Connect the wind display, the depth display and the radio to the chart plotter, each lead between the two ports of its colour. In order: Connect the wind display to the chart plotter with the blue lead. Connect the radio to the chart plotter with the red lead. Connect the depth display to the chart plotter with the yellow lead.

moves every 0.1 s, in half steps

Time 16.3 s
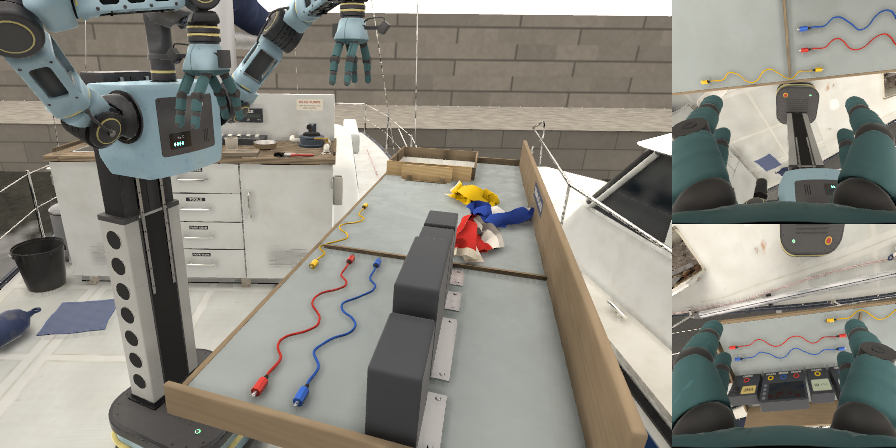C520 R437525471500600500542500591111t519434631i519566631m481566631r481434631e368484441 L507509531500600500458500409112t519566631i519434631m481434631r481566631e459480586

R498498502 L498500502
B502497501
B507491503
B515481505
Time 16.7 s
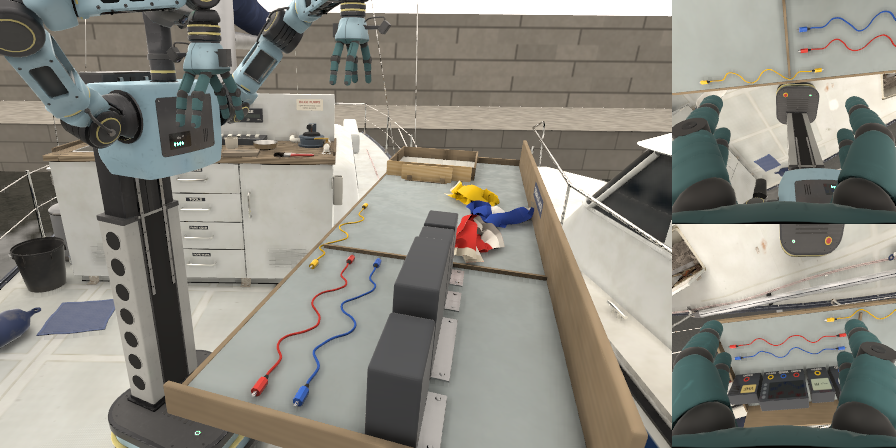C520 R438525470500600500541500591111t519434631i519566631m481566631r481434631e368484440 L507509530500600500459499409112t519566631i519434631m481434631r481566631e459480584

L499500494 B523471508
B530463510
R499504488 B535456513
B539451514
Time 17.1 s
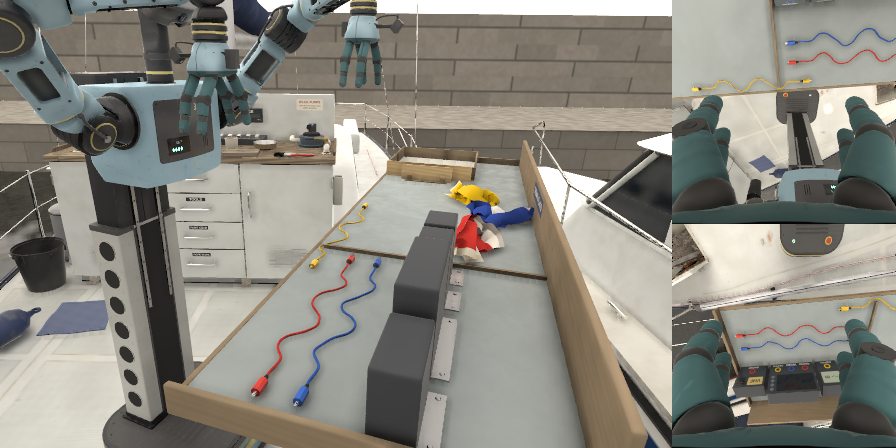C520 R446525451500600500538500592111t519434631i519566631m481566631r481434631e376484422 L513509513499600500461500408112t519566631i519434631m481434631r481566631e463480568

B542447515
B543446515
B542447515
B540449515
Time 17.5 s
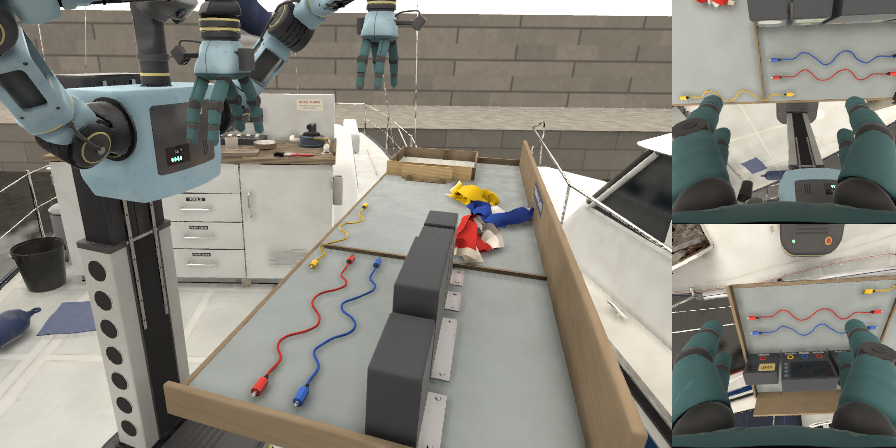C520 R455525430500600500535500594111t519434631i519566631m481566631r481434631e388484395 L520509495500600500465500406112t519566631i519434631m481434631r481566631e469480546

B538453514
B533459512
B527466509
B520474507
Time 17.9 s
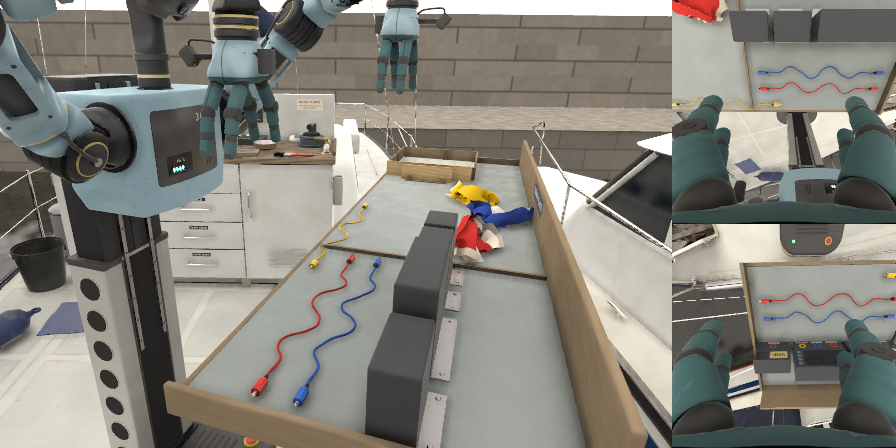C520 R466526409500600501531499595111t519434631i519566631m481566631r481434631e399484374 L529509476499600500468500405112t519566631i519434631m481434631r481566631e475480528

B513484505
hold
hold
hold
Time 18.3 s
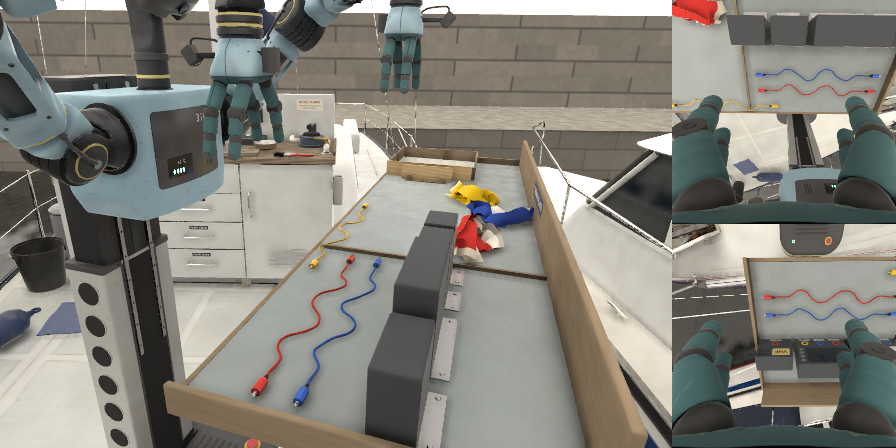C520 R468525407500600500531500595111t519434631i519566631m481566631r481434631e402484370 L530509475500600500469500405112t519566631i519434631m481434631r481566631e476479524

hold
hold
hold
hold
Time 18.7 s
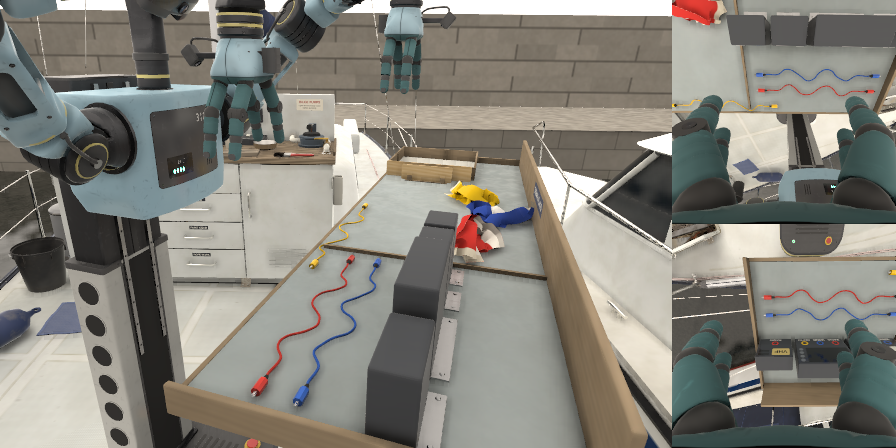C520 R468525407500600500531500595111t519434631i519566631m481566631r481434631e402484369 L530509475499600500469500405112t519566631i519434631m481434631r481566631e476480523

hold
hold
hold
hold
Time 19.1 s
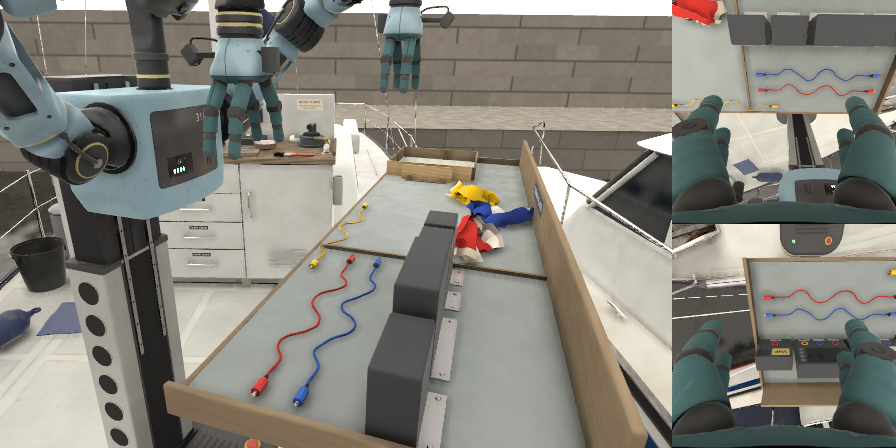C520 R468525407500600500531500595111t519434631i519566631m481566631r481434631e402484369 L530509475500600500469500405112t519566631i519434631m481434631r481566631e476480523

hold
hold
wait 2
L496500501498500500500
L496508491493502504500
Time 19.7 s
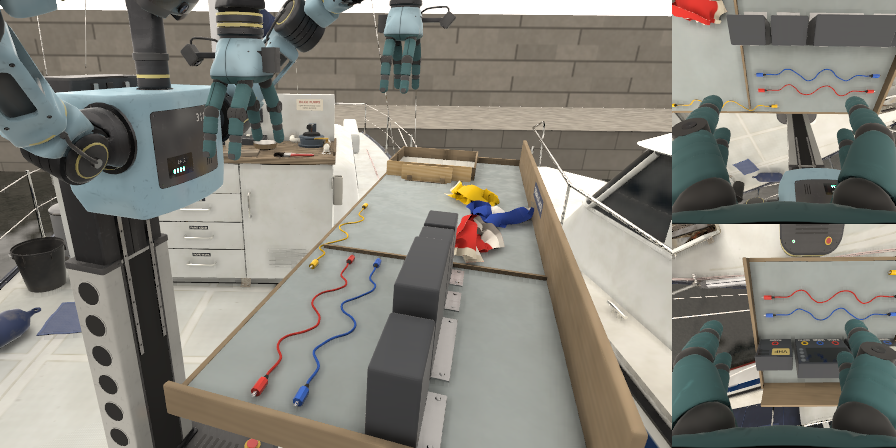C520 R468525407500600500531500595111t519434631i519566631m481566631r481434631e402484369 L530509475500600500469500405112t519566631i519434631m481434631r481566631e476480523

L493524471483504508500
L487540445469508517500
L479554419452508525500
L465558393437508537500e541540526
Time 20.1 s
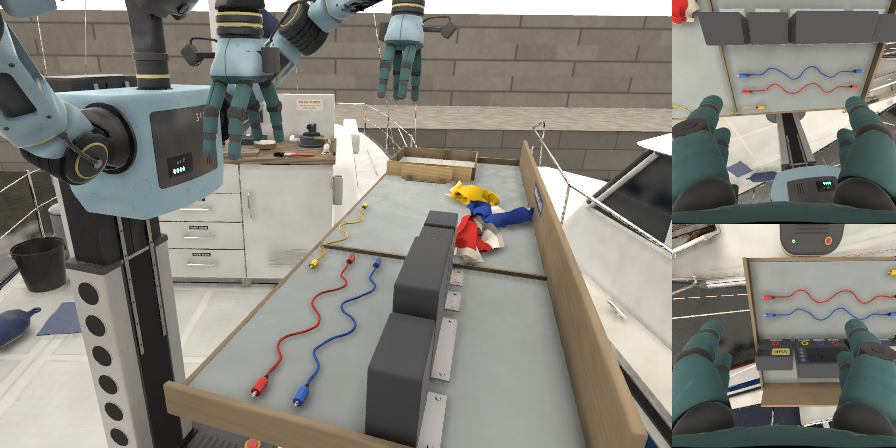C520 R468525407500600500531500595111t519434631i519566631m481566631r481434631e402484369 L528514468492599488466486407112t519566631i519434631m481434631r481566631e479482525

L452552370421504547500e546550532
L438532354405496561500e553562541
L432500349394482576500e557576551
L439458360388468593500e558590563
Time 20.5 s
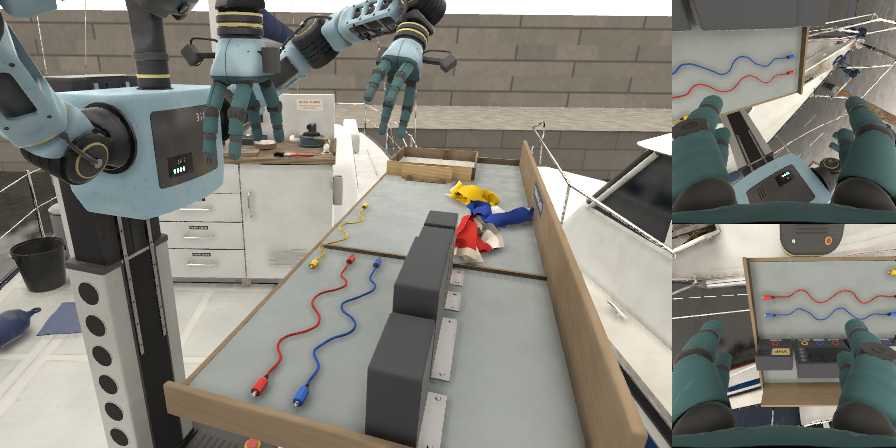C520 R468525407500600500531500595111t519434631i519566631m481566631r481434631e402484369 L519520446467579448477440423112t519566631i519434631m481434631r481566631e486490530

L461418384386452612500e555602571
L500386420391438632500
L548372466400426654500
L591380522414426680500
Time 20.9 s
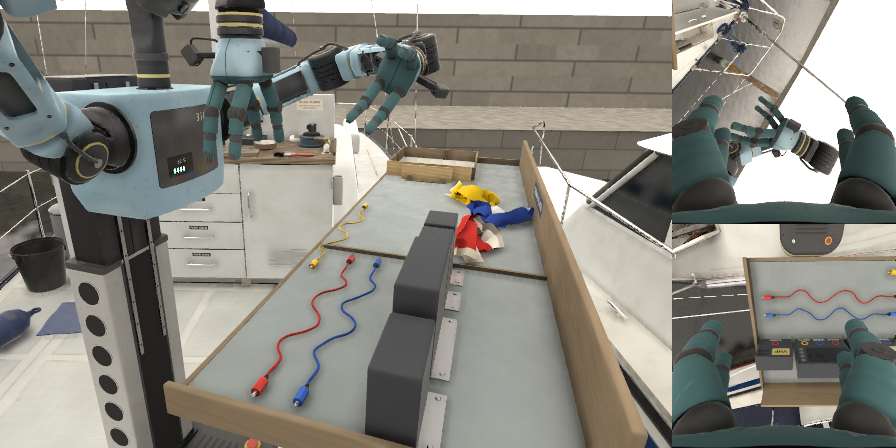C520 R468525407500600500531500595111t519434631i519566631m481566631r481434631e402484369 L515505429458511410542414470112t519566631i519434631m481434631r481566631e494505541

L614404574427442699500
L618438619438464705500e494658606
L605476646446486701500e471654607
L582510662454502691500e451642608
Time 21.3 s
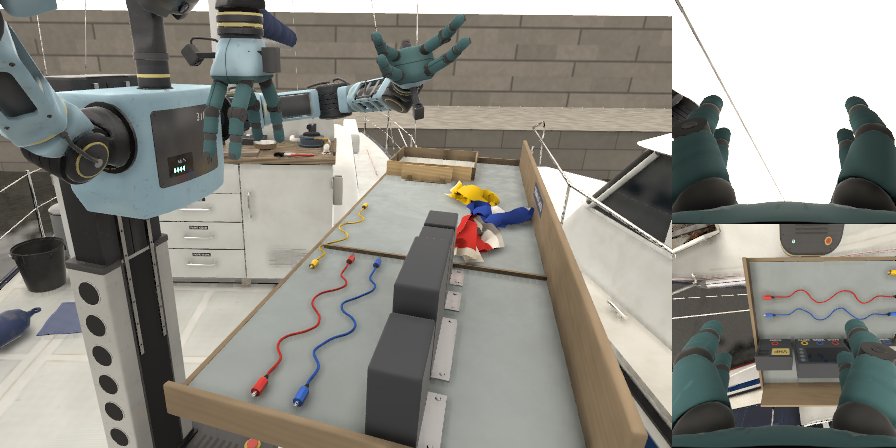C520 R468525407500600500531500595111t519434631i519566631m481566631r481434631e402484369 L531491438498460409598480507112t519566631i519434631m481434631r481566631e495527557

L551550650468510684500e434618605
L513596602500512668500e434580589
L476640538540512639500e454544558
L448672489574512608500e479514525
